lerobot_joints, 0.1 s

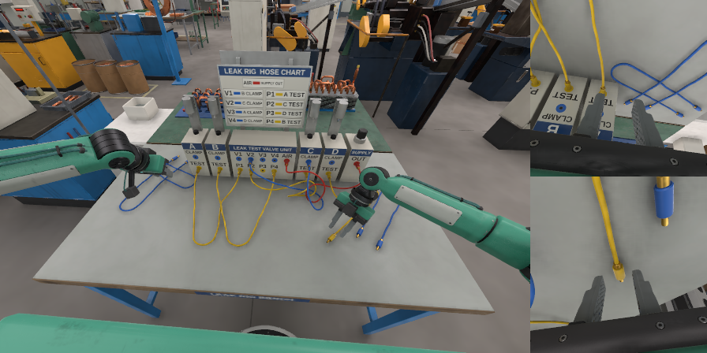R joints 56 51 -71 100 98 -84 -91, 492 -219 861, -35 36 -87, -71 -70 0, 35. L joints 104 73 -112 121 64 -61 54, 573 376 1007, 50 -1 -87, 1 100 0, 35. Torso joints 667. Base. Camera 136 6 1461, 70 5 -71, 7 -100 0
{"right_j1.pos": 55.7, "right_j2.pos": 50.9, "right_j3.pos": -71.3, "right_j4.pos": 100.1, "right_j5.pos": 97.7, "right_j6.pos": -84.5, "right_j7.pos": -90.9, "right_grip.pos": 31, "left_j1.pos": 103.6, "left_j2.pos": 73.4, "left_j3.pos": -111.9, "left_j4.pos": 120.6, "left_j5.pos": 64.4, "left_j6.pos": -60.7, "left_j7.pos": 54.3, "left_grip.pos": 31, "t1.pos": 667.4, "forward.pos": 0.0, "left.pos": 0.0, "turn_left.pos": 0.0}

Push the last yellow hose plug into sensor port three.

{"right_j1.pos": 54.0, "right_j2.pos": 50.3, "right_j3.pos": -71.9, "right_j4.pos": 100.3, "right_j5.pos": 96.2, "right_j6.pos": -82.7, "right_j7.pos": -90.7, "right_grip.pos": 31, "left_j1.pos": 103.6, "left_j2.pos": 73.4, "left_j3.pos": -111.9, "left_j4.pos": 120.6, "left_j5.pos": 64.4, "left_j6.pos": -60.7, "left_j7.pos": 54.3, "left_grip.pos": 31, "t1.pos": 667.4, "forward.pos": 0.0, "left.pos": 0.0, "turn_left.pos": 0.0}
